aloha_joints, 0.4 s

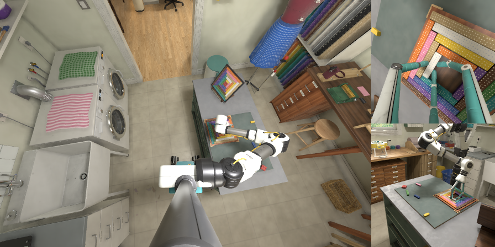R joints 60 65 -103 124 42 -86 -27, 409 -396 33, 7 -40 -92, -13 91 -40, 23, tips 0 -21 200, 13 10 198, -12 11 199. Torso joints 485. Base. Camera 31 -11 1164, 36 0 -93, -1 -100 -1
[1.042, 1.142, -1.794, 2.156, 0.727, -1.501, -0.477, 0.13, 0.000, -0.021, 0.200, 0.013, 0.010, 0.198, -0.012, 0.011, 0.199, 0.485, 0.000, 0.000, 0.000]

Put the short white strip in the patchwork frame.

[1.042, 1.142, -1.794, 2.155, 0.727, -1.500, -0.478, 0.19, 0.000, -0.026, 0.200, 0.020, 0.013, 0.198, -0.019, 0.013, 0.199, 0.485, 0.000, 0.000, 0.000]
